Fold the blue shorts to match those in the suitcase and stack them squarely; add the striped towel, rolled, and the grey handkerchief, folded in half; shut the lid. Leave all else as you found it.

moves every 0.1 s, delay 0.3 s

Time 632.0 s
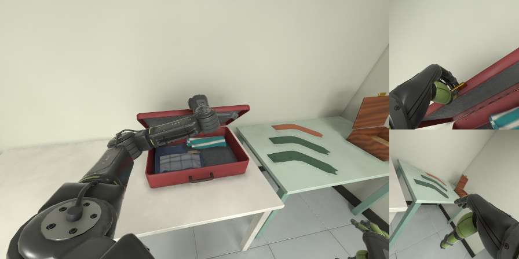C535 R623632288530587540553450569096t515487623i522606624m504607626r487607622l472604602e626574185 L507574399488570571512572431003t515460623i522442625m505441625r487441622l472443609e445584338 E537534

L502500499e516524491
Le509513495
hold
L502499500
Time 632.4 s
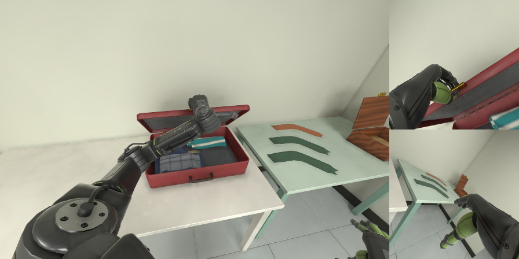C535 R623632288530587540553450569096t515487623i522606624m504607626r487607622l472604602e626574185 L507574399488570570512572431003t515460623i522442625m505441625r487441622l472443609e450594335 E537534

hold
Lt504485494i499510496m500501500
L502501497501500500500
L503504494502500500500
L503509490503501500500
L504512486504501500500
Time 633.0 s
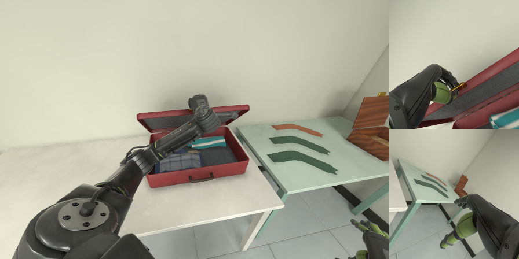C535 R623631288530587540553450569096t515487623i522606624m504607626r487607622l472604602e626574185 L507574399487570571512572432003t516460623i521442625m505441625r487441622l472443609e451597333 E537534

L505516483504500500500
L505519481505500501500
L505522479506501501500
L505524479507501501500
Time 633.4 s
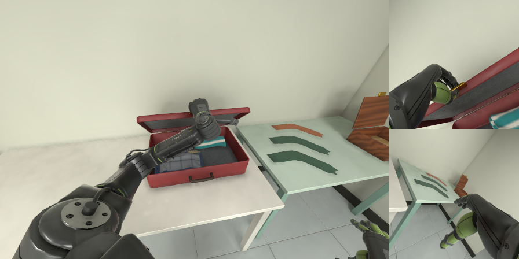C535 R623631287530587540553450569096t515487623i522606624m504607626r487607622l472604602e625574185 L508578395487566574511575435003t516460623i521442625m505441625r487441622l472443609e450600332 E537534

L505526478507500501500e495513489
L506527479507500500500e496512489
L505527480506500500500
L505528480505501501500
